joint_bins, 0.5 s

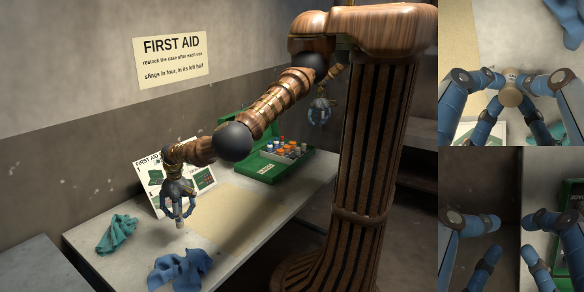R joints 100 99 -133 108 85 -47 -32, 332 -694 979, 0 0 -100, 79 61 0, 46, tips 0 -33 179, 33 0 179, 0 33 179, -32 0 179. L joints 90 76 -118 106 67 -68 -29, 483 554 929, 1 0 -100, -61 79 0, 27, tips 0 22 178, 24 0 178, 1 -24 178, -24 0 178. Torso joints 529. Base. Camera -291 1266 1678, 56 -73 -40, -81 -59 -5

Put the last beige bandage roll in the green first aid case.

128 128 128 128 128 128 128 61 128 128 128 128 128 128 128 128 128 128 128 128 121 122 124 174 107 108 182 16 128 127 128 127 128 128 128 129 128 129 128 127 128 128 128 128
